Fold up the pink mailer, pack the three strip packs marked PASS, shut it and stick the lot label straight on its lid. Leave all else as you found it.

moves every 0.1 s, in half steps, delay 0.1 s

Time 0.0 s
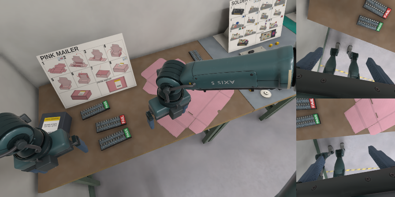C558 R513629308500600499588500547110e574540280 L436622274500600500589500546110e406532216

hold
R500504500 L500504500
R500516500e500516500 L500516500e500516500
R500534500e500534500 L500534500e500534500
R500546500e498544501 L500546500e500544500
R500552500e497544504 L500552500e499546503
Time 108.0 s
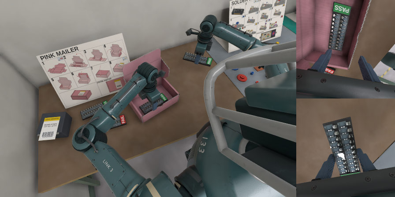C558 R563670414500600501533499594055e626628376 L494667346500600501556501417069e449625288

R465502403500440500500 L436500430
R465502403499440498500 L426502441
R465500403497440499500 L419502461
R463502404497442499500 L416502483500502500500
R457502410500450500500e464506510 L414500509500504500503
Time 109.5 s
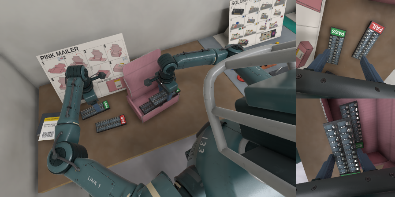C558 R513671359501600500444500583055e584627379 L427667350500600500547500412077e440620277

R452546507 L481498515
R471564506
R487576505
R495566503
R499544503500500500513
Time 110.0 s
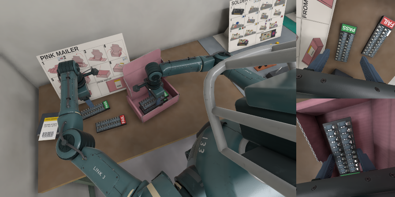C558 R501685360500600500444500583055e575633375 L420667354500600500545500411077e444618283

R501522502
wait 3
R500500500
hold
hold
R504470500 L500534500500500500497
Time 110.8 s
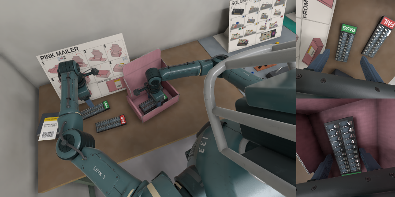C558 R501691361500600500444500583068e575636374 L420667354500600500545500411077e444618283

R511438499 L499568503
R521424500e516464517 L499576503
R534426500e528464519 L500570504
R553440497e544474520 L499566503
R571458497e562484519 L498560501
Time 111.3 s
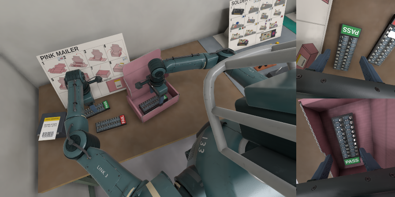C558 R506676361500600501444499583068e579629377 L420682355500600500545500411074e446625285

R587476502 L501542502
R596492506500500500503 L501522502500500500470
R597500517 L500508500
R595500531
R592498542500502500500 L500500500
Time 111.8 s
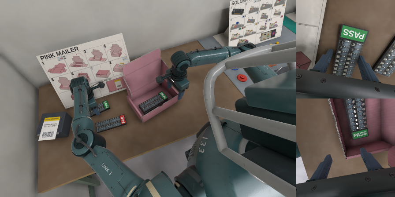C558 R529670362499600501444499583071e602627381 L420692355500600500545499411059e449629287

R587496549504508503486
R585492550509520509500
R582486545516530514472 L500494500
R581480539522538520500 L500468500
R576478533523542522500 L500438500e484466490
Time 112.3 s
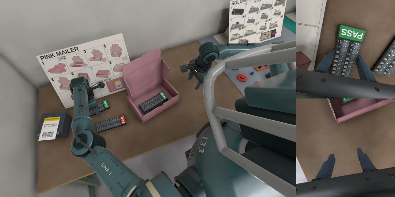C558 R554668375493599509457489590050e632623375 L420692355500600500545499411055e449629286

R548484518515528515500 L500424500
L499428498
R499500503 L498458501
hold
hold
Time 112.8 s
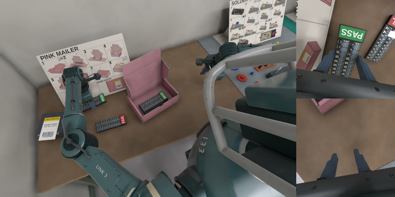C558 R564664379485597521478476594040e648617366 L420676355500600500545500411055e445621285

L500500500
L505496497
L531482482500498500500
L558466465500496500500
L575462454500494500500
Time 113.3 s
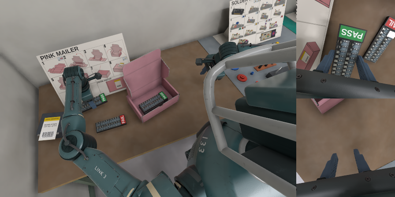C558 R564664379485597521478476594040e647617366 L423674354500600500546500411055e443621282

L582470450499494498500
L588482447499494498500e478502453
L591492445497494499500e483502459
L592498447497494499500
L592500447499494498500
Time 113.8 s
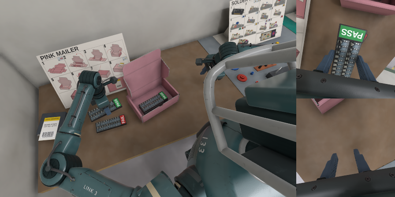C558 R564664379485597521478476594040e647618366 L446667340499600501551501414055e435622267

L591500450499494498500
L592500456499494498500
L592500477
L590500500498498501500
L590500525498498501500
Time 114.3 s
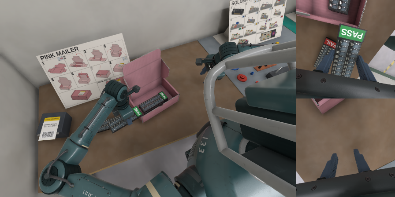C558 R564664379485597521478476594040e647618366 L471667328500600501555501417055e435625264

L586500548
L576500564e549498585
L566502574e553494580
L551504584e557494574
L537506591e558488567
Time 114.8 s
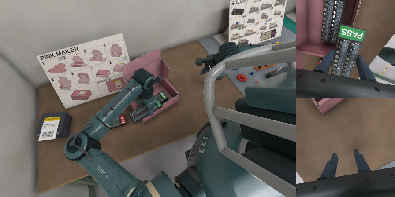C558 R564664379485597521478476594040e647618366 L494667342500600499556499417055e447626286

L525520582e553494554
L517534568e548510540
L511554546e534522523
L507570526e523530509
L501562511e511528499
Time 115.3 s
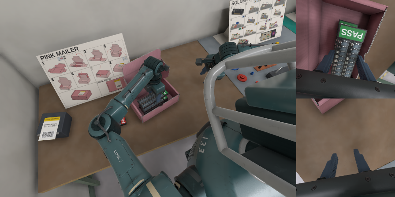C558 R564664379485597521478476594040e647618366 L501675362500600499556499417055e461627299

L499544503502500499513
L500522500
hold
hold
hold
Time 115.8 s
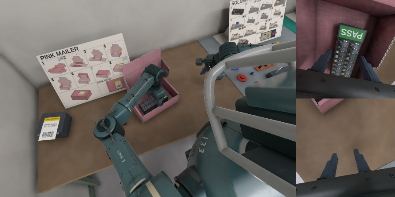C558 R564664379485597521478476594040e647617366 L501685363500600500556500417068e463632299

hold
R477466490497488495500 L500468496
R452430478495478491503 L499436489501498502493
R443418473494474489500e416486551 L494428480503490501500
R444420475494474489500 L493436474507482501494
R440424475495476491500e408466539 L489452470513468502500
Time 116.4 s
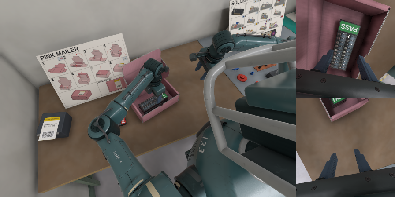C558 R555650375489598516461481590043e635617374 L500673360500600502560502420057e460627298

R435432475495478491500e412446530 L484470465518454504495e478496484
R428440479496484493500e415430520 L480484461521446505500e462502461
R418448482496490497500e415430511 L477492460523442506495
R412458483497494499500e415432502 L476494463525438505500
R408464485497496499500e414440495 L476496467526438502496
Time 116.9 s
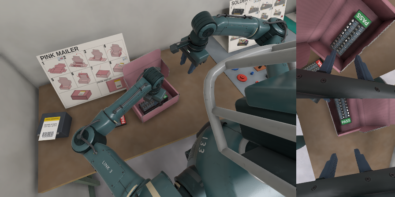C558 R534633369493599511447487584043e611601381 L495666350490598520589517459047e450626289

R408466487497498499500e407456490 L474500475526438498500
R409468489499498498500 L470504482526440493497
R412470501496498497500 L467506488529440491500
R421470517495498498500e428464475 L465508494531442490497
R430472539492498497500e436466473 L467514497528446490500
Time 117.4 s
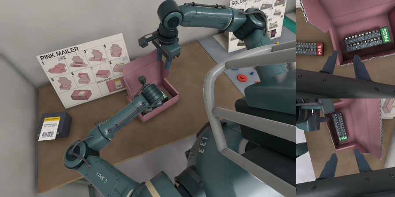C558 R509624368496600507445492583043e585590378 L487666344479591536597515520037e444632279

R442478557490500494500e437484474 L470522498526450489497
R453498561490500494500 L474538502520460492500
R465520554491500496496 L478552505513472495494
R480546540494500497500 L487558505508486498500
R490568523496500497482 L496554505504496500472
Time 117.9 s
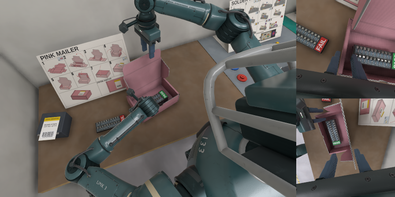C558 R496623381501600498444502583043e568587372 L479676345471585544583500556028e443641270

R495572512500500500500 L499538503500500500500
R499564503501500502460 L500520500
R503538501501500502460 L502510499
R503512501500500500467
hold
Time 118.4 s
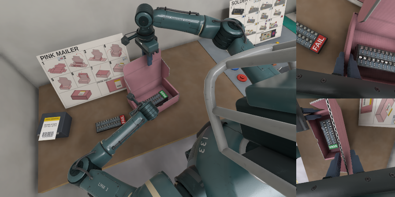C558 R495638383501600498444503583019e568595374 L479682345470585544583500556009e444644268

hold
hold
hold
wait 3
R502502499517502511500e532486510
R504502495536502522500
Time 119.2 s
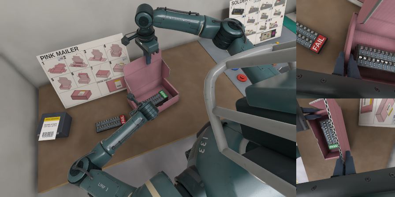C558 R495638383501600498444503583002e568595374 L479682345470585544583500556009e444645268

R505504493542502528500
R503506496542502528500
R502506499541500526500
R502506499541502526500
R500508500543502527500
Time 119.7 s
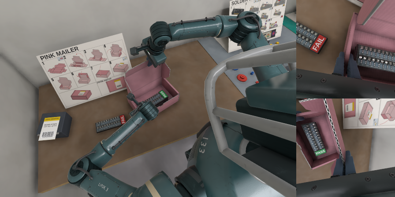C558 R496638381477592533449460576002e583592379 L479682345470585544583500556009e444645268

R501508502543502527500
R501508502542502528500
R501510502541502526500
R501510502541502526500
R501510502541502526500e482518500
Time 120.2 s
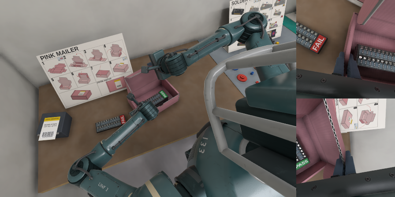C558 R497639380455562565465421551002e587594380 L479682345470585544583500556009e444645268

R501510502541504526500e475522500
R502510504539504527500e470530498
R500510504539504527500e467534497
R501508502536504526526e463532494
R502504499
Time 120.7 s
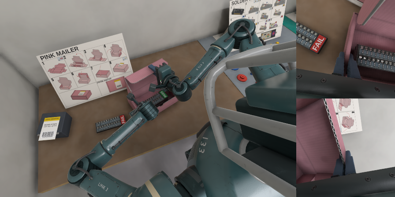C558 R498641379444519581489402515002e581601380 L479682345470585544583500556009e444645268

R504502498500502500540
R504500495492502493540
R507494492489502492540
R519480472479500486500
R532466454468500478521
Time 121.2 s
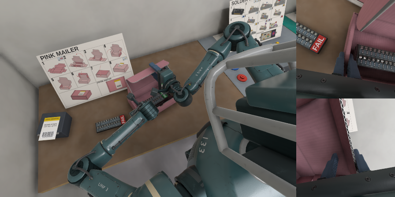C558 R499641377444515582492401512044e580602380 L479682345470585544583500556009e444644268

R534460453464502474500
R529460460457500470493e524458494
R519464472454500468500e528458497
R511466483451500467488e522466495
R505470493451500467500
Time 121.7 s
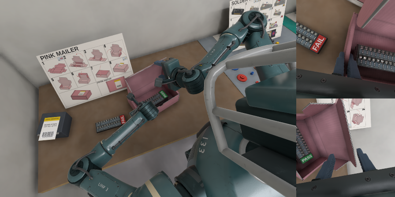C558 R507630366454556569469417546055e587592379 L479682345470585544583500556009e444645268

R500474500451500467491
R488480515449500468500
R477488530449498468495
R470498543452498469500
R464504553457500470497
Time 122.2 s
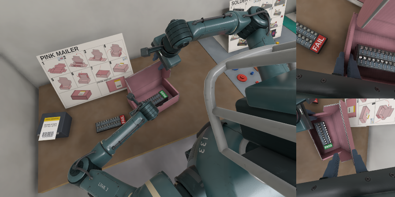C558 R505624368478592532449461576032e586589378 L479682345470585544583500556009e444645268

R464512553461500473500
R471518547465500476500
R481528533474500480500
R490536516482500487511
R500538504488502490500
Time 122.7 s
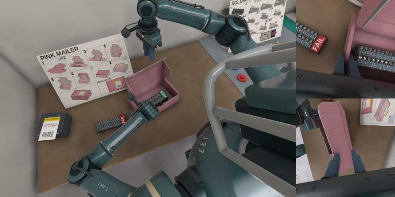C558 R497627380502600497444504582029e568593373 L479682345470585544583500556009e444645268

R504538495491502491515
R505540493490500494500
R504544495490500494500
R504542498493500495500e499520503
R503540496496500497500e505514504
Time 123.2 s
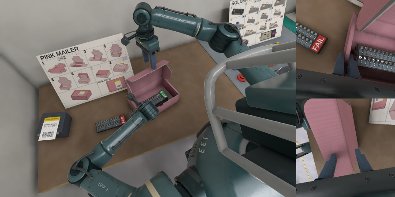C558 R498638379510598485445518581047e565599373 L479682345470585544583500556009e444645268

R503540496499500498500
R500538500498502496491
R497530506496502497500
R494522510495500498500
R495516507496500497500
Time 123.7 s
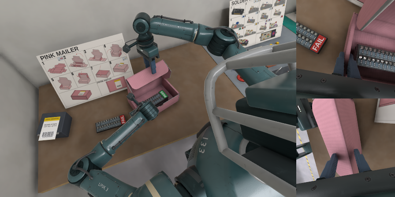C558 R499646378513597481446523581038e564603374 L479682345470585544583500556009e444645268

hold
hold
hold
hold
L502500499499500498512
L504488498497500499527
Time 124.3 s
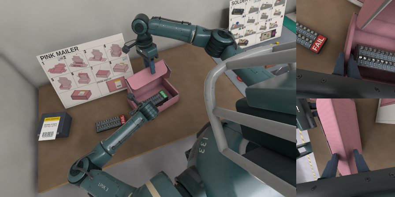C558 R498647378515597478446526580038e563604373 L479682345470585544583500556009e444645268

L502466495495500498500
R499504503 L499450489493502495524
L492444481487506493500e485464501
R500506500504500503500 L485446476481512494511e479458495
R510512488516500510500 L478462475480520497500
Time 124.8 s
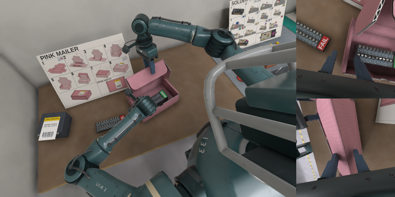C558 R498648379515597478446526580038e563604373 L479673342474588540584501554045e442640269

R518518475527500517500 L472478476484524499500
R524522465534502523500 L466486475485526501504
R529528460539502527500 L457490470481532503500
R530536457543500530500 L448492466480536508500
R530542457544500529500e552504513 L440494464484536513500
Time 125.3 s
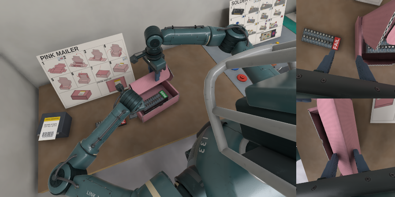C558 R503652371498600504444496583039e579605379 L470666335482594529594509532054e436632262

R529548460544500529500e536506508 L436496464490536519500
R525552466543500530500 L431496464496534527500
R520552474540500529500 L428494466499534532495
R515546481533500524500 L425494465502532533500
R510536485524502517500 L425494465502532533493
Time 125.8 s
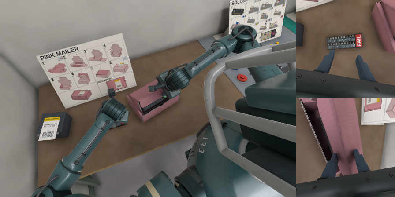C558 R510664361471585544452447570039e587608382 L452664325470591529595532498052e431626245

R508532489520502512500 L425496465502532533500
R506526490510500506507 L425496465502534533497
R508514489490500494500 L426494467503534532500
R508508489472500481510 L425494465503532532497
R510506485461500473500e516484505 L423496466503532532500
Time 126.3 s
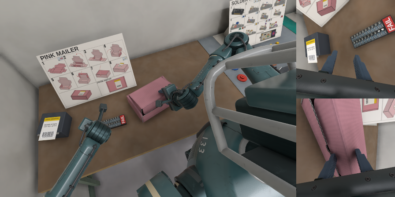C558 R512671358464577553457436564047e584614381 L431662315454578543575560471042e432621221

R511508483456500471513 L426494467503532532497
R514516479455500470500 L425494465502532535500
R512526480458500472505 L424494463502532535497
R508534485466500477500 L422494464503534532500
R504534491476500485500 L425494465503534532497
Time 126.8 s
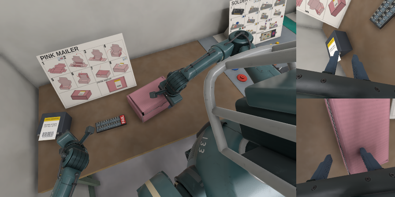C558 R516675353488598518446478581070e587613381 L410660305447560560539580454033e440613199

R503520496 L425494465503534532500
R502506499497500499500 L437494470503528528500
L466496482502516517500
R500504500499500498500
hold
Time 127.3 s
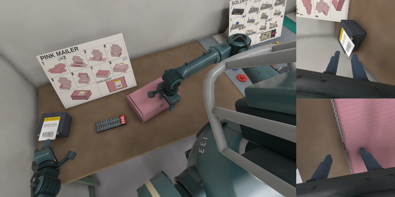C558 R516679352494600508445490583070e586616381 L393659297451546574504586450030e446608191

hold
hold
R502488512496500502492 L494508505507498501500
R501470524494500505500 L489516506514498502500
R500462534495500507480 L489516506517500502497
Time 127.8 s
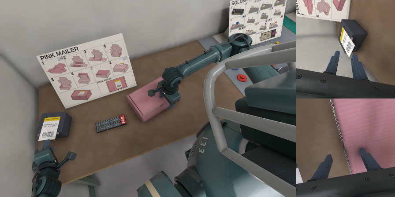C558 R516677354494600506445492583064e587616381 L392660297450543576504588453030e445608191

R500468538494500505500 L494516505517502502500
R499472541494502505500 L493516504514500502500
R496474549494504505487 L491518505514500502500e492512511
R493478560494504505500e521490500 L491520505519500501500e489510517
R489482569493506504484e514490502 L492522506519500501500e492502511
